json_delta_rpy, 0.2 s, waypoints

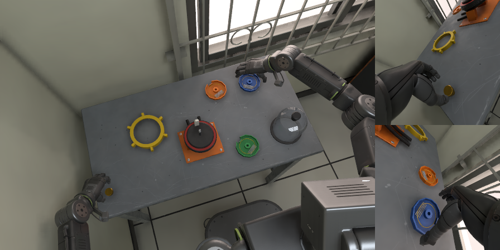R 639 -138 40, 9 -2 -100, 52 85 3, 81, tips 13 -16 100, 18 94 101, 3 95 102, -11 96 99, -23 91 84. L 368 502 70, 0 0 -100, -92 39 0, 44, tips 13 -11 104, 18 -68 105, 3 -68 105, -11 -68 102, -23 -70 92. Base. Camera 128 219 1044, 37 -5 -93, -29 -96 -6

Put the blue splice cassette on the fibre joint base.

{"right": {"position": {"x": 0.0, "y": 0.0, "z": -26.0}, "rotation": {"roll": 0.0, "pitch": -0.1, "yaw": 0.0}, "thumb": {"thumb_x": 0.0, "thumb_y": 6.3, "thumb_z": 3.7}, "index": {"index_x": 0.0, "index_y": -5.7, "index_z": 3.2}, "middle": {"middle_x": 0.0, "middle_y": -7.3, "middle_z": 3.3}, "ring": {"ring_x": 0.0, "ring_y": -10.2, "ring_z": 2.2}, "little": {"little_x": -0.8, "little_y": -5.9, "little_z": 3.6}}, "left": {"position": {"x": 0.2, "y": 0.0, "z": 0.0}, "rotation": {"roll": -0.2, "pitch": 0.1, "yaw": 0.3}, "thumb": {"thumb_x": 0.1, "thumb_y": 0.4, "thumb_z": 0.0}, "index": {"index_x": 0.0, "index_y": -0.2, "index_z": 0.0}, "middle": {"middle_x": 0.0, "middle_y": 0.4, "middle_z": -0.7}, "ring": {"ring_x": 0.0, "ring_y": -0.4, "ring_z": 0.0}, "little": {"little_x": -0.6, "little_y": -1.0, "little_z": -0.4}}, "base": {"forward": -0.3, "left": -0.2, "turn_left": 0.0}}
